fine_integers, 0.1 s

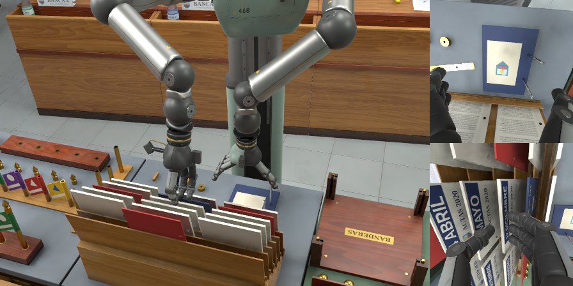R 667 -278 292, 30 -11 -95, -89 33 -32, 22, tips 0 -20 145, 23 18 146, 0 19 146, -23 19 146. L 461 -92 136, -3 -4 -100, 36 93 -5, 126, tips 0 92 134, 23 -91 136, 0 -91 136, -23 -91 136. Base. Camera 1560 -166 1165, -78 -1 -62, 4 100 -6
66662,-27796,29239,-16699,24133,-3936,2151,0,-2047,14469,2303,1846,14645,0,1873,14648,-2303,1873,14649,46057,-9177,13639,-5754,-30688,697,12610,0,9202,13411,2303,-9141,13584,0,-9142,13584,-2303,-9142,13583,0,0,0

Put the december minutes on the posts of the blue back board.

66591,-27866,28912,-16695,24131,-3936,2184,0,-2087,14481,2303,1948,14685,0,1905,14658,-2303,1905,14658,46066,-9177,13632,-5755,-30692,698,12610,0,9244,13383,2303,-9045,13587,0,-9045,13586,-2303,-9046,13586,-7,6,-2
